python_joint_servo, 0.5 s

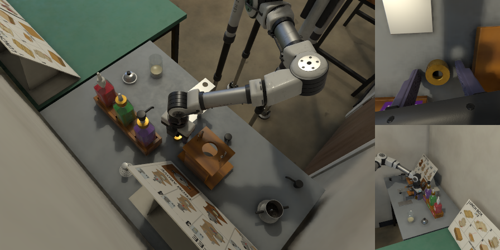R joints -58 100 108 108 86 70 -56, 712 64 16, 0 0 -100, -16 99 0, 58. Torso joints 629. Base. Camera 1008 329 899, -36 -27 -89, -69 72 6
arm.servo_j([-1.018, 1.746, 1.890, 1.876, 1.493, 1.222, -0.977])
arm.gripper.move(0.058)
torso.move(0.629)
base.move(0.000, 0.000, 0.000)

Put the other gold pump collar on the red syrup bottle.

arm.gripper.move(0.000)
